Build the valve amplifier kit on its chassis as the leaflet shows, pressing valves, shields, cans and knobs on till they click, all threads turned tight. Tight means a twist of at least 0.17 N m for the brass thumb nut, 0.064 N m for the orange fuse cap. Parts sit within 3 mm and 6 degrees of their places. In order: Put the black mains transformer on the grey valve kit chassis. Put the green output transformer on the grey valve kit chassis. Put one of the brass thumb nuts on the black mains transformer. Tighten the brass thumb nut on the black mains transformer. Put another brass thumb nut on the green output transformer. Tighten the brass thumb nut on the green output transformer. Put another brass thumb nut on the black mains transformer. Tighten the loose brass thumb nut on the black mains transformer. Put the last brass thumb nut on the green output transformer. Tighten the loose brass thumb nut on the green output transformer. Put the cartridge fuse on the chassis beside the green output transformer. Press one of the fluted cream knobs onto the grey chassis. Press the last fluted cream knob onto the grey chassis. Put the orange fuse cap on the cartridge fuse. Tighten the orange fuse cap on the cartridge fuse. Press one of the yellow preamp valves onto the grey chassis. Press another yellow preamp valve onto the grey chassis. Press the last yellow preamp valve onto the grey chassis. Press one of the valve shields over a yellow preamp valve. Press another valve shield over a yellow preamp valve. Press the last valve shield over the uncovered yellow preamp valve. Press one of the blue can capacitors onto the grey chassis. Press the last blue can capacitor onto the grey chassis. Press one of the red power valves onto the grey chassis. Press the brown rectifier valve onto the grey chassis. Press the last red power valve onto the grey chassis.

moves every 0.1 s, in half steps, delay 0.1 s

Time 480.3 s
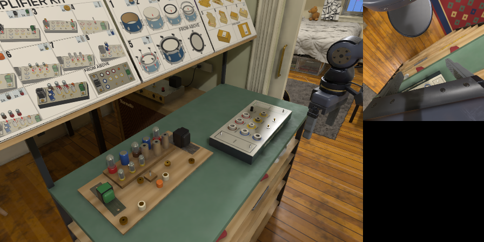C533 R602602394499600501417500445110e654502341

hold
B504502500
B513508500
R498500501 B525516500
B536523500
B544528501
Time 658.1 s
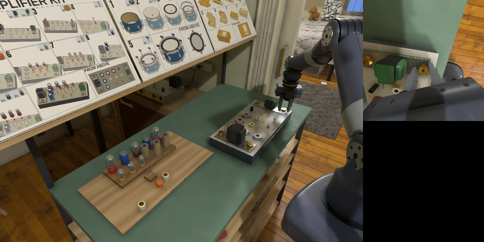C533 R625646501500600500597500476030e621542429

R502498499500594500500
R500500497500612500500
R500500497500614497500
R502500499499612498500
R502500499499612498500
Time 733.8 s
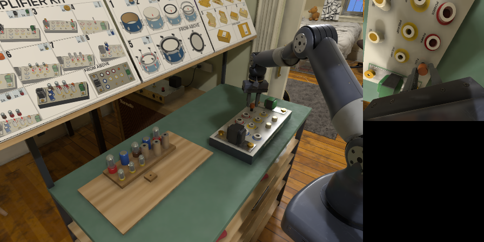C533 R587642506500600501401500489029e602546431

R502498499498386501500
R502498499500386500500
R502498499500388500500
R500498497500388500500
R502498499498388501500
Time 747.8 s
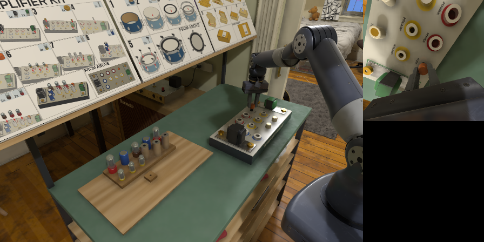C533 R587642506500600500400500502023e602547431

R497498497502576499500
R497498497500542500500
R497498497500526500500
R497498497500524500500
R497498497500522500500
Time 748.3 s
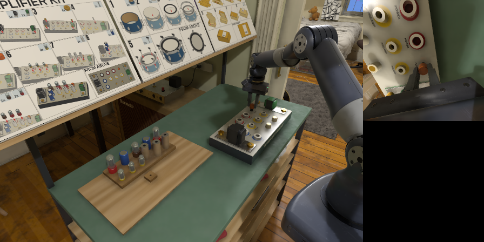C533 R588642506500600501420500560023e602546431

R497498497500522500500
R497498497500522500500
R497498497500522500500
R496498498500524500500
R496498498500522500500
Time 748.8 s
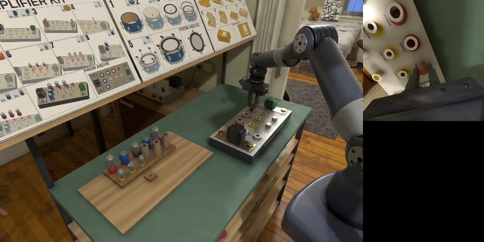C533 R588642506500600501434499575023e602546431

R496498498500516500500
R496498498500510500500
R496498498500508500500
R496498498500508500500
R496498498500508500500
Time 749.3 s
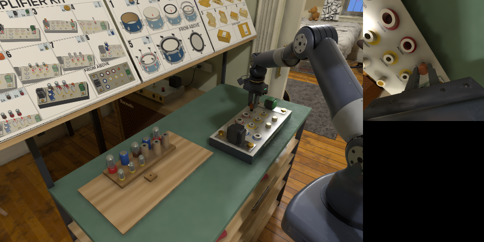C533 R588642506500600501446500584023e602546431

R496498498500508500500
R496498498500508500500
R496498498500506500500
R496498498500506500500
R496498498500508500500
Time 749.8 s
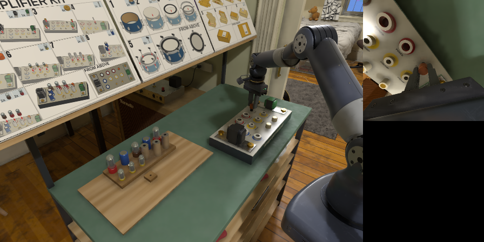C533 R588642506500600500452500588023e602547431

R496498498501508502500
R496498498501508502500
R500498497500498500500
hold
hold
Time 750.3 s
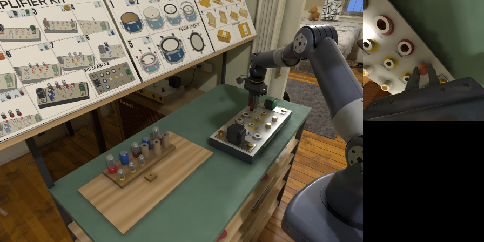C533 R588642506500600500456500590022e602546431

hold
hold
R499498498500498500511
hold
R502498499
R503498497500500500500
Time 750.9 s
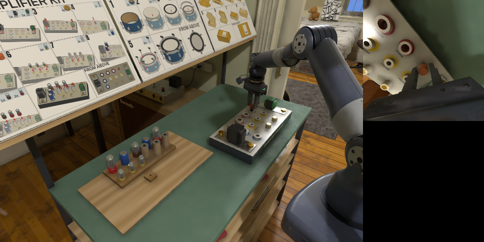C533 R587642506501600500455500589033e602547431

R502494499
R502484499
R496472493
R482462478500500503500
R461460457498502504500
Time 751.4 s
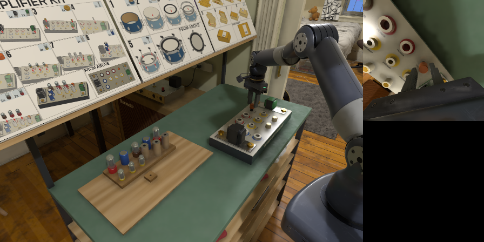C533 R587638505500600500455500589033e602543429

R434462430497502505500
R413470411495502509500
R402478402495502509500
R398484400495502509500
R397490401495502509500
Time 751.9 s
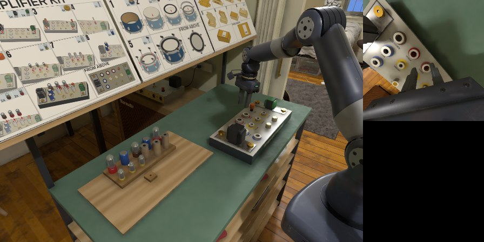C533 R569631487494600497457500590033e595532418

R395494402493502511500
R397498404495502512500
R393500407496502511500
R392502408495502509500
R392502411495502509500
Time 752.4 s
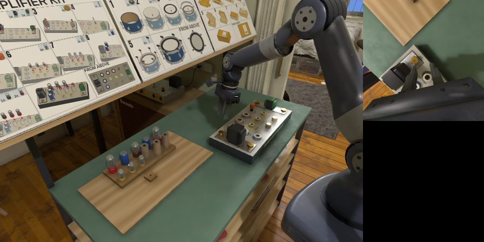C533 R539630461485599494458500591033e585524405

R389504410496502511500
R386506413496502511500
R387508417495504509500
R387508420495504509500
R383510423496502511500
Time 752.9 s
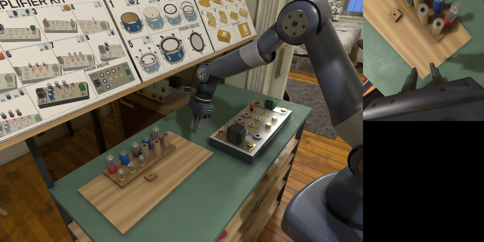C533 R509632437477597490460500592033e572525396

R383512426496502511500
R380514425496504511500
R382514427496504511500
R380514428496502511500
R381514432498502510500
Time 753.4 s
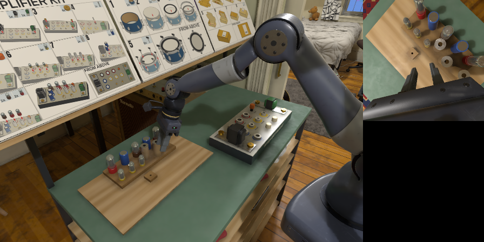C533 R476635417468594487463500593033e556534389

R384514435498502510500
R393514441496504508500
R419514456498502507500
R447508474499502506500
R475502489
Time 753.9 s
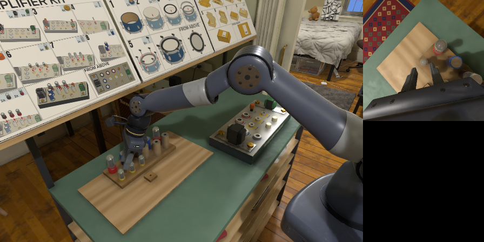C533 R447640400462591485465500594033e541550382

hold
hold
hold
hold
hold
R504498502
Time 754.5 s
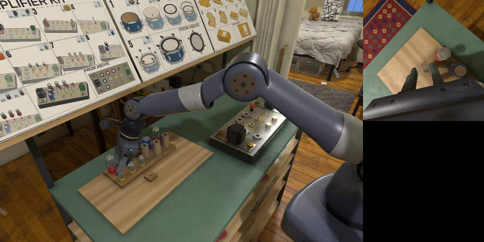C533 R444640399461591486466500594033e540552381

hold
R504496502
hold
hold
R501510502
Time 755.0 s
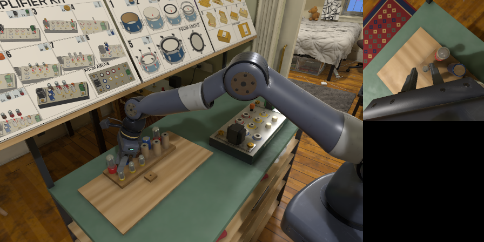C533 R444640399461591486466500594033e540552381

R500522503
R500534503
R501540502
R503536500
R504526499
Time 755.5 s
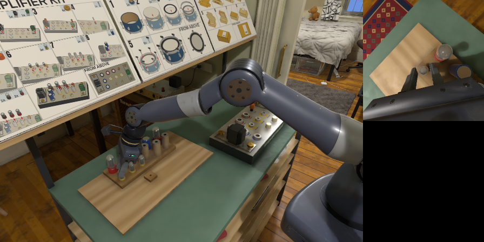C533 R444649400461591486466500594033e538558383

R503512497
hold
hold
hold
R503496500498500501476
hold
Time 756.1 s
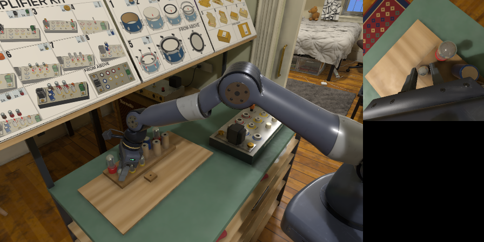C533 R444651400461591486466500594033e538558383

hold
hold
hold
hold
R502494499
R503484500
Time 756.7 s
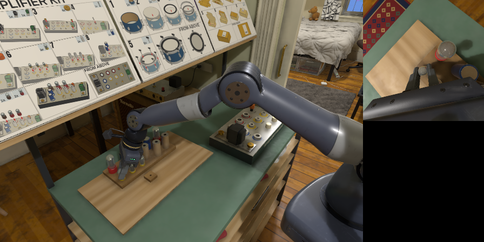C533 R444651400460591485466500594020e538558383

R503474500
R503470500
R502476499
R502488499
hold
